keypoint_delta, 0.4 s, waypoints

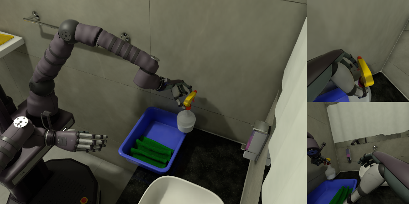R -241 815 661, 71 53 46, 69 -43 -57, 114, tips 15 -24 137, 21 109 141, 4 109 141, -13 110 136, -28 111 118. L 159 823 868, 59 73 -34, -56 7 -83, 43, tips 15 -2 140, 15 -82 140, 6 -38 65, -9 -36 58, -23 -36 52. Camera 1102, 0 69 73, 100 0 0

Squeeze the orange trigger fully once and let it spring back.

R500500500 L416504518524499529495502510t502491500i501510499m500500500r500500500l500501500
